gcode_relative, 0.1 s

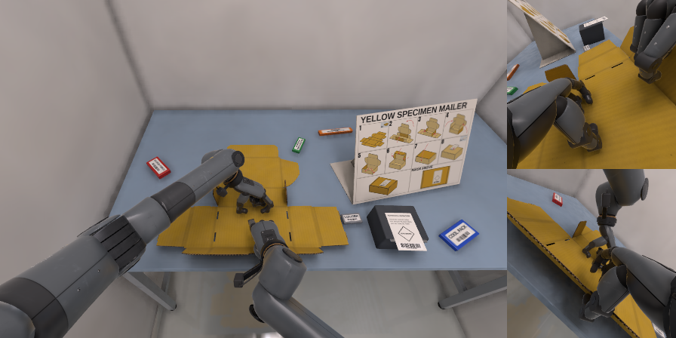R 402 -16 836, 15 2 -99, 97 19 15, 28, tips 18 16 108, 27 75 109, 6 44 75, -13 41 67. L 533 -1 784, -31 -2 -95, -18 98 4, 24, tips 16 -18 107, 26 -74 108, 6 -44 75, -13 -40 67. Base. Head 0 50. Camera 125 0 1493, 64 0 -76, 0 -100 0

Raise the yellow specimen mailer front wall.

T1 G91 G1 X11.1 Y0.2 Z-1.2 A0.5 B-1.6 C0.8 S23.7
T1 M100 (thumb) 0.1 1.0 -0.9
T2 G91 G1 X0.0 Y0.0 Z0.0 A0.0 B0.0 C0.0 S26.0
